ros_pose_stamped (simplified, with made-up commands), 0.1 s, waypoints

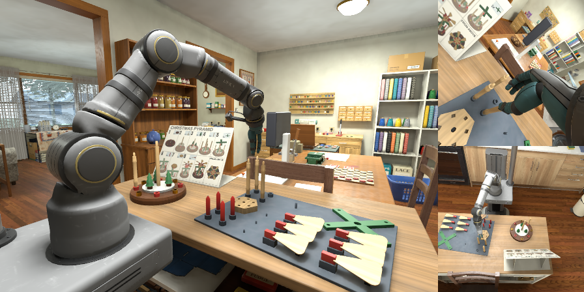R 608 -88 1042, -1 0 -100, 99 15 -1, 29, tips 12 19 105, 20 60 106, 5 60 106. Base. Camera -141 -425 1190, 82 54 -16, 55 -83 0
pose: {position: {x: 0.6075, y: -0.0880, z: 1.0424}, orientation: {x: -0.652, y: -0.758, z: 0.003, w: 0.005}}
gripper: {position: 0.0288}
thumb: {thumb_x: 0.0124, thumb_y: 0.0189, thumb_z: 0.1048}
index: {index_x: 0.0200, index_y: 0.0604, index_z: 0.1056}
middle: {middle_x: 0.0051, middle_y: 0.0603, middle_z: 0.1059}
base: {forward: 0.0000, left: 0.0000, turn_left: 0.000}

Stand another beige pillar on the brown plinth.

pose: {position: {x: 0.6217, y: -0.1199, z: 1.0346}, orientation: {x: -0.652, y: -0.758, z: 0.003, w: 0.002}}
gripper: {position: 0.0291}
thumb: {thumb_x: 0.0126, thumb_y: 0.0194, thumb_z: 0.1049}
index: {index_x: 0.0200, index_y: 0.0605, index_z: 0.1056}
middle: {middle_x: 0.0050, middle_y: 0.0604, middle_z: 0.1058}
base: {forward: 0.0004, left: 0.0004, turn_left: -0.001}
